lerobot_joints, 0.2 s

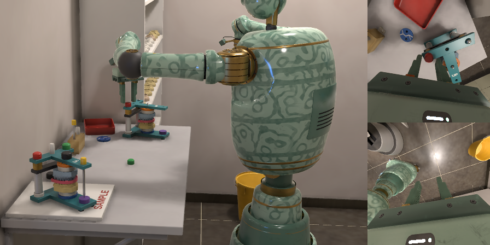R joints 97 72 -77 116 140 -125 59, 416 -351 1041, -1 1 -100, 49 -87 -2, 40. L joints 97 40 -84 89 128 -117 71, 540 221 1001, 0 0 -100, -29 -96 0, 35. Torso joints 310. Base. Camera -849 1653 1486, 59 -76 -28, -78 -62 3
{"right_j1.pos": 97.0, "right_j2.pos": 72.1, "right_j3.pos": -77.0, "right_j4.pos": 115.9, "right_j5.pos": 139.9, "right_j6.pos": -125.4, "right_j7.pos": 59.3, "right_grip.pos": 36, "left_j1.pos": 96.7, "left_j2.pos": 39.8, "left_j3.pos": -84.0, "left_j4.pos": 89.0, "left_j5.pos": 127.9, "left_j6.pos": -116.7, "left_j7.pos": 71.4, "left_grip.pos": 32, "t1.pos": 310.5, "forward.pos": 0.0, "left.pos": 0.0, "turn_left.pos": 0.0}

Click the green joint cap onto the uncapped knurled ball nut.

{"right_j1.pos": 97.1, "right_j2.pos": 72.0, "right_j3.pos": -77.1, "right_j4.pos": 116.1, "right_j5.pos": 140.0, "right_j6.pos": -125.4, "right_j7.pos": 59.5, "right_grip.pos": 36, "left_j1.pos": 98.4, "left_j2.pos": 44.8, "left_j3.pos": -84.4, "left_j4.pos": 94.5, "left_j5.pos": 130.5, "left_j6.pos": -117.8, "left_j7.pos": 72.8, "left_grip.pos": 38, "t1.pos": 310.5, "forward.pos": 0.1, "left.pos": -0.1, "turn_left.pos": 0.0}
